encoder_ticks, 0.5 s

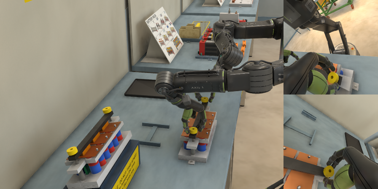R joints 91 -9 -94 89 60 -106 120, 432 115 127, 0 0 -100, 91 -42 0, 30, tips 15 24 124, 24 68 125, 5 69 125, -9 41 57, -22 41 51. L joints 95 46 -103 53 123 -112 -136, 475 380 127, 0 0 -100, 82 57 0, 30, tips 15 -23 124, 25 -68 125, 6 -69 125, -9 -42 56, -22 -42 51. Torso joints 428. Base. Camera 460 1640 822, 14 -90 -40, -99 -14 -4
3089,1943,984,3062,2730,841,3412,30,15,24,124,24,68,125,5,69,125,-9,41,57,-22,41,51,3125,2574,879,2649,3450,773,503,30,15,-23,124,25,-68,125,6,-69,125,-9,-42,56,-22,-42,51,428,0,0,2048

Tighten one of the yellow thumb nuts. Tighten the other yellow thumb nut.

3104,2152,964,3235,2697,1267,2833,37,15,21,124,23,73,125,6,73,125,-10,40,64,-21,39,59,3152,2798,877,2886,3544,1153,1093,36,15,-21,124,24,-73,125,7,-72,125,-10,-40,64,-22,-40,57,428,0,0,2048
